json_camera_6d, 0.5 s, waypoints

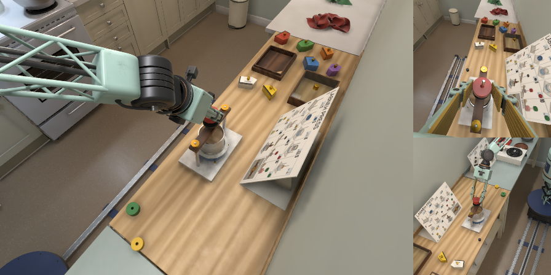R 9 -85 733, 34 5 94, 84 44 -33, 57. Base. Camera 1626, -3 -56 -83
{"arm": {"position": [0.009, -0.085, 0.733], "rotation": [0.428, -0.898, -0.104, 0.838, 0.438, -0.327], "gripper": 0.057}, "base": [0.000, 0.000, 0.000]}

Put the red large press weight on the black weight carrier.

{"arm": {"position": [0.009, -0.073, 0.748], "rotation": [0.429, -0.898, -0.102, 0.837, 0.438, -0.328], "gripper": 0.073}, "base": [0.000, 0.000, 0.000]}
